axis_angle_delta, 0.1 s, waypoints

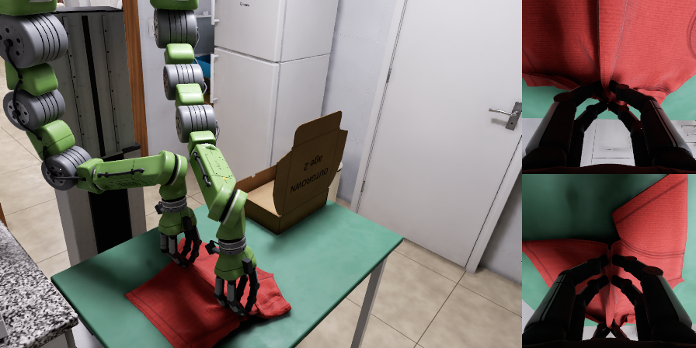R 432 -52 51, 18 0 -98, 0 100 0, 1, tips 18 -7 147, 18 11 147, -18 9 148, -18 -7 148. L 645 -52 52, 21 0 -98, 0 100 0, 1, tips 18 5 148, 18 -12 147, -18 -9 149, -18 6 149. Base. Camera 1079 -525 747, -57 67 -48, 73 68 7

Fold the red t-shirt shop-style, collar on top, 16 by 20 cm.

right position: 0.0 0.1 2.2; rotation: 0.03 1.00 -0.04 1.0; gripper: 0.0; thumb: 0.0 1.7 -0.9; index: 0.0 -2.5 -1.2; middle: 0.0 -3.0 -1.6; ring: 0.0 2.9 -1.6
left position: -0.2 0.2 2.2; rotation: 0.04 1.00 0.05 1.9; gripper: 0.0; thumb: 0.0 -1.9 -1.0; index: 0.0 2.6 -1.3; middle: 0.0 3.0 -1.7; ring: 0.0 -3.0 -1.8
base: 0.1 0.0 0.0
